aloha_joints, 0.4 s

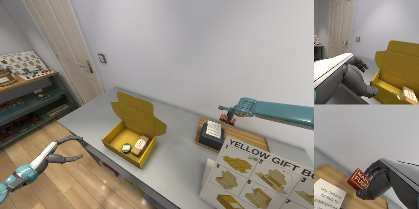R joints 93 62 -113 89 43 -56 90, 554 -471 120, 7 -5 -100, 77 -63 9, 45, tips 15 14 125, 21 75 125, 4 74 125. L joints -30 32 27 122 90 -35 7, 382 325 162, 42 -74 -52, -91 -34 -24, 62, tips 15 -9 125, 21 -86 125, 4 -85 125. Torso joints 384. Base. Camera 129 -5 601, 77 -4 -64, -5 -100 0
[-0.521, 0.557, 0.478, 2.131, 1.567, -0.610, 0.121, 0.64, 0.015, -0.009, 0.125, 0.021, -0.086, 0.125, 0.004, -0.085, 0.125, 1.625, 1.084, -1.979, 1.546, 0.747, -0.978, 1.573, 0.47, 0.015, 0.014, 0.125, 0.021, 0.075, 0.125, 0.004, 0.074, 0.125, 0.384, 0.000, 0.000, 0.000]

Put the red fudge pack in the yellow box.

[-0.522, 0.558, 0.478, 2.132, 1.566, -0.610, 0.122, 0.64, 0.015, -0.009, 0.124, 0.021, -0.085, 0.125, 0.004, -0.086, 0.125, 1.711, 1.088, -1.970, 1.851, 0.721, -1.130, 1.592, 0.32, 0.016, 0.026, 0.124, 0.021, 0.068, 0.124, 0.004, 0.070, 0.124, 0.384, 0.000, 0.000, 0.000]
